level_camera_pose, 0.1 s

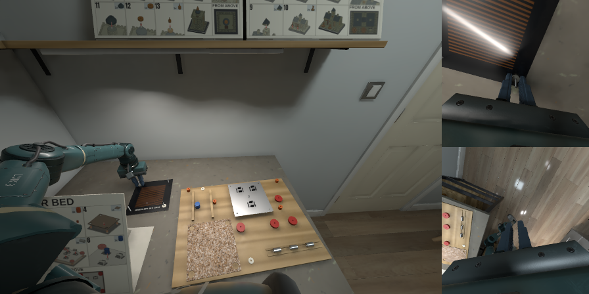R 526 311 -2, 1 100 0, 65 -1 -76, 12. L -409 579 499, 0 100 -1, -97 0 -23, 16. Base. Camera 595, 0 58 82, 100 0 0
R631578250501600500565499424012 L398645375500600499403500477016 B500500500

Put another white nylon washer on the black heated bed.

L398645374499600499403499477029
